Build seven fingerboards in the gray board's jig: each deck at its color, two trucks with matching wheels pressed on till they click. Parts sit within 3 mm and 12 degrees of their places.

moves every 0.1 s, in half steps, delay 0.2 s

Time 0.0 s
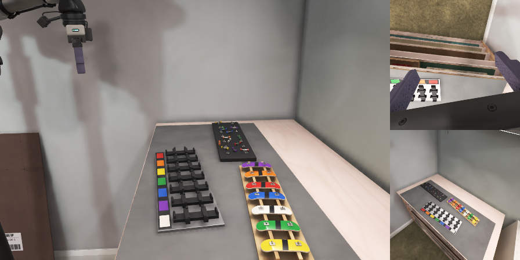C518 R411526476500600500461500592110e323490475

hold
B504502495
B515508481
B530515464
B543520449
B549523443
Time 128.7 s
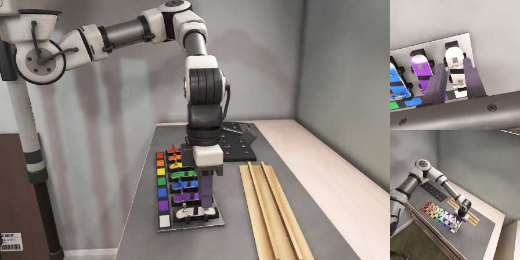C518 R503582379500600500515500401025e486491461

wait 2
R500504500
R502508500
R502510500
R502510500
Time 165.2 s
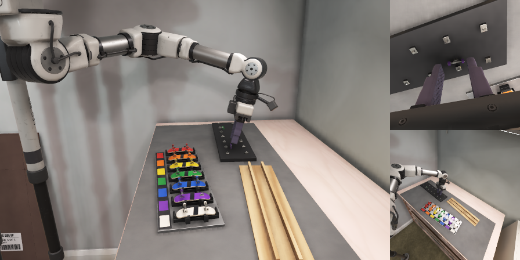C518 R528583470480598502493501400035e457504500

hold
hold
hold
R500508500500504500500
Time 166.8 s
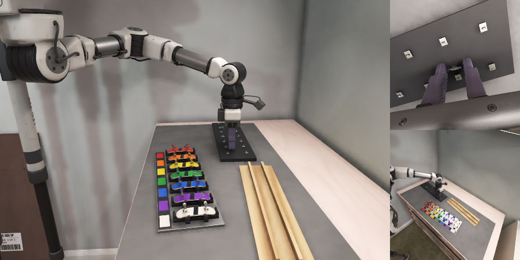C518 R527588470500600500490500400025e447506506

R489442470500496500500
R477450433500494500500
R466468397500490500500
R459486378500490502500
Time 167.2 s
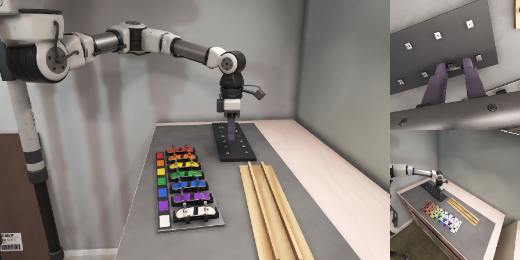C518 R525578465501600500493500400025e446502505

R457494374500490502500
R457500372500490500500
R457500372500490500500
R457500372498490500500
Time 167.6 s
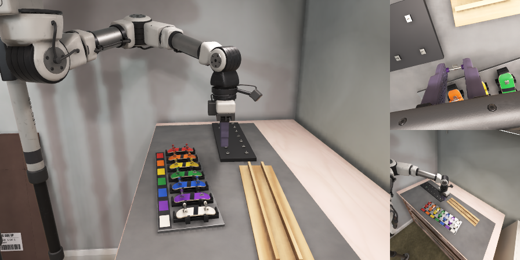C518 R517576440500600501500501400025e452497501

R457500372498490500500e566504447
R457502374500490500500
R459506380500490500500
R468518401498490500500
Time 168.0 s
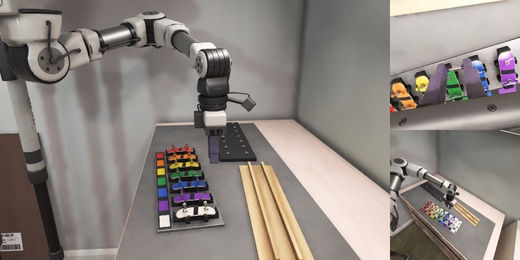C518 R508576413501600500507500400025e465496492

R475528427498490502500
R486530461
R495526486500496500500
R500516500
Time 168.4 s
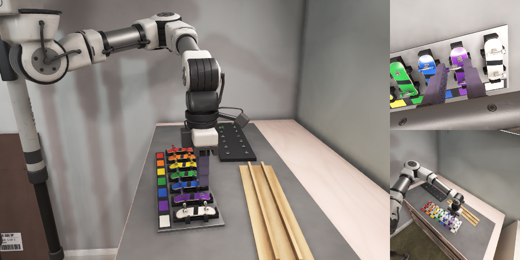C518 R502580394500600500514500401025e478497478

hold
hold
R500500500
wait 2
R502504500
R502508500500502500500
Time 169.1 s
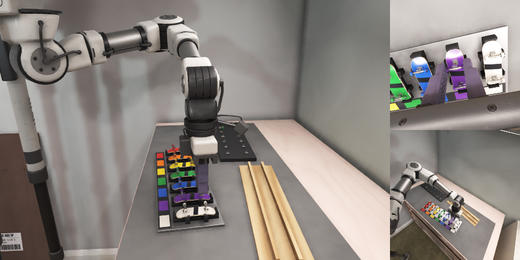C518 R501583393500600500515500401025e480499477

R502510500
R500510500
R500506500
hold
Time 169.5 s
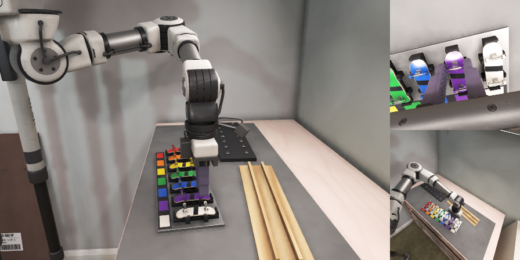C518 R502584393500600500514500401025e480500477

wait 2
R500506500
R500510500
R500514500
R500518500
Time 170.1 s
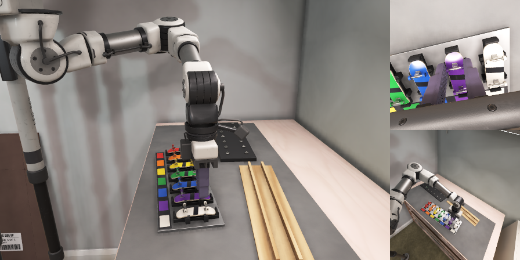C518 R502585393500600500514500401025e480501476

R500520500
R500518500
R500512500
R500504500500500500510
R500502500
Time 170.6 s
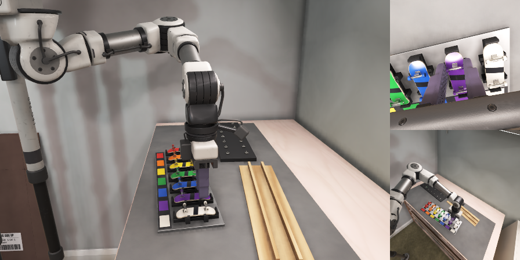C518 R502585393500600500514500401025e480501476

hold
hold
R500498500
R500486500
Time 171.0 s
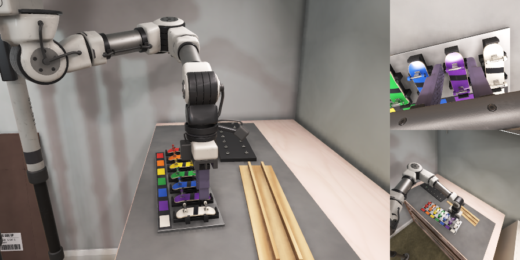C518 R502585393500600500514500401035e480501476

R500474506
R503462526500500504500
R510458554498502506500
R518470587498504506500
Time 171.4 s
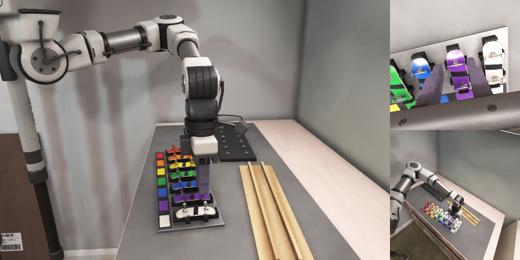C518 R502582394500600500514500401035e479499477

R523484617500504506500
R525494631500502508500
R525498631498502508500e425510565
R525502631498502508500
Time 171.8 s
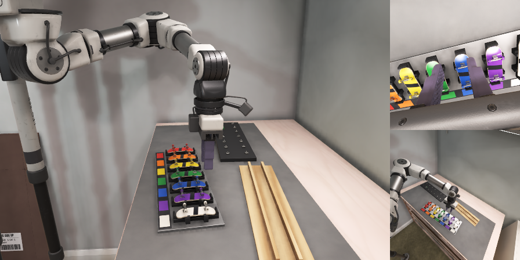C518 R506576417495600500512500401035e464496493

R525502631500502506500
R525500631500504506500
R525500631500504506500
R527500633500502506500
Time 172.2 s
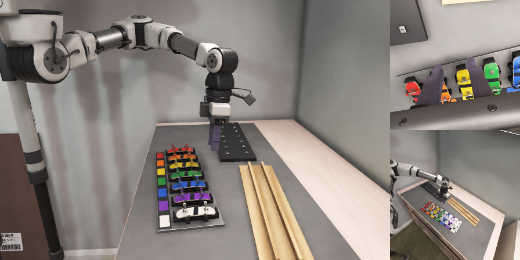C518 R511576442490600499511500401035e453498501

R527500633502502506500
R525500631502504506500
R525500631500504506500
R525500631500502508500
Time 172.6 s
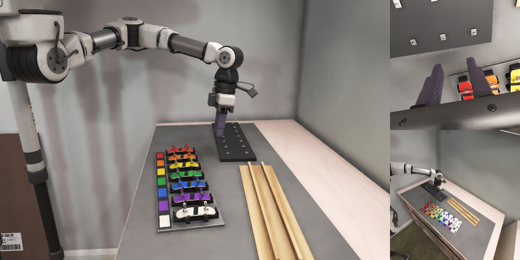C518 R516576470486599499509500400035e445499506

R527502631500502506500
R527502631500504506500
R525504629502504506500
R523512611502504506500
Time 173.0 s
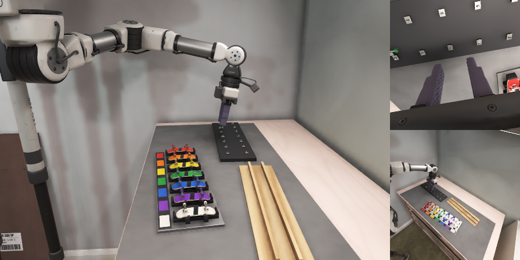C518 R521576498480598498507500400035e444501506

R520522587502502506500
R514530553502502506500
R507530526
R504518508
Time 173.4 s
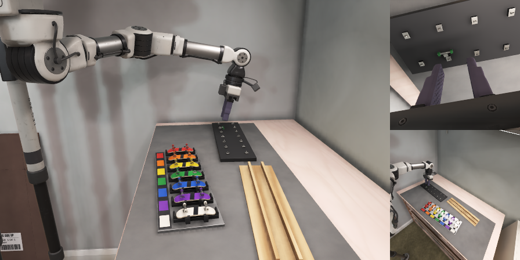C518 R525579519475597499505500400035e451506503

R502506502500502500500
hold
hold
R500500500
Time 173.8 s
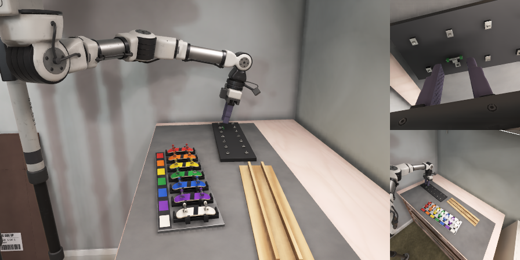C518 R525582521474597499503500400035e454509502

hold
R500506500
R498514500
R496520500
R494522500
R494522500
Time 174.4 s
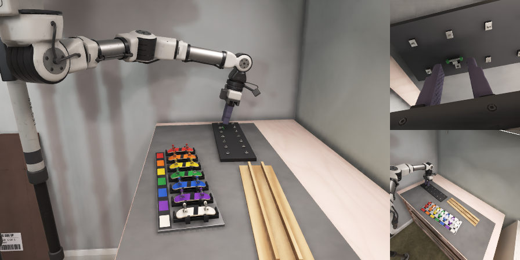C518 R525583521474597500503500400035e454509502

R496518500
R498510500500500500466
hold
hold
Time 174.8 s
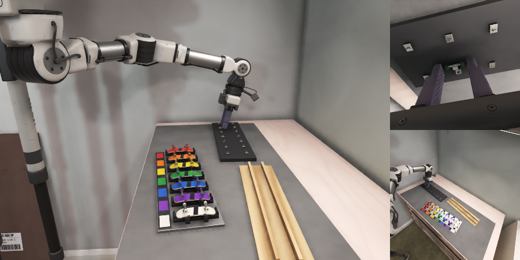C518 R524588522474597500503500400035e453512502

R500500500
hold
hold
R500496500
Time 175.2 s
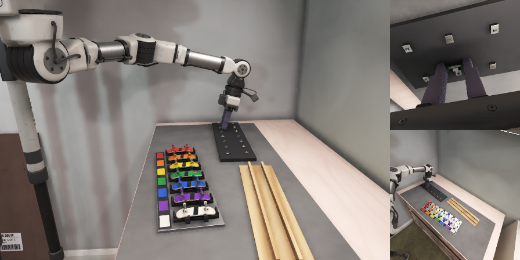C518 R524588522474597500503500400025e453512502

R500492500
R500482500500500498500
R500474500500500494500
R500474500502500488500
R500482500501500484500
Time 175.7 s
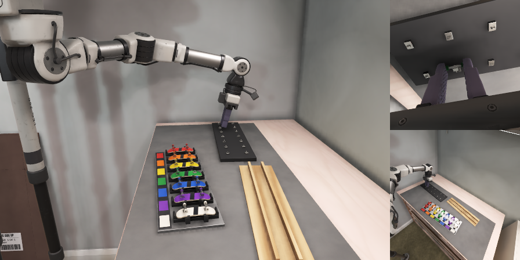C518 R524586522476597500503500400025e453511503

R500492502501498476500
R500498502501498464500
R500500500500500452500
R502500500500500446500
